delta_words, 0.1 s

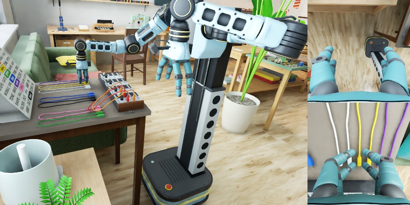R -406 492 1189, -1 100 0, -45 0 89, 13, tips 19 -15 131, 19 15 131, -19 15 131, -19 -15 131. L 80 234 598, 0 100 0, -43 0 90, 112, tips 19 66 131, 19 -66 131, -19 -66 131, -19 66 131. Base. Camera 525, 4 46 89, 100 -8 0

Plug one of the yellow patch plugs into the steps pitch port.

R left 1 down 23 tipaway 0 close 2t500502500i500497500m500498500r500502500 L right 0 tipaway 0 B500500500
